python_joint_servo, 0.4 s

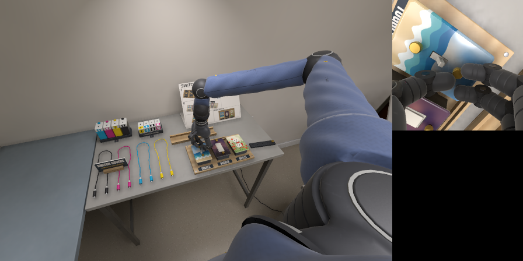R joints 88 61 -105 113 -75 -8 125, 645 -403 922, 0 0 -100, 96 27 0, 2, tips 0 -15 159, 15 13 161, -15 6 157. Torso joints 815. Base. Head -32 43. Camera 127 -53 1636, 62 -38 -69, -53 -85 0
arm.servo_j([1.536, 1.066, -1.837, 1.968, -1.301, -0.137, 2.179])
arm.gripper.move(0.002)
arm.move_thumb(0.000, -0.015, 0.159)
arm.move_index(0.015, 0.013, 0.161)
arm.move_middle(-0.015, 0.006, 0.157)
torso.move(0.815)
base.move(0.000, 0.000, 0.000)
head.move(-0.557, 0.750)

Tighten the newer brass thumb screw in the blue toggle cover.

arm.servo_j([1.535, 1.061, -1.846, 1.968, -1.291, -0.146, 2.105])
arm.gripper.move(0.007)
arm.move_thumb(0.000, -0.018, 0.159)
arm.move_index(0.015, 0.016, 0.161)
arm.move_middle(-0.015, 0.010, 0.157)
torso.move(0.819)
base.move(0.000, 0.000, 0.001)
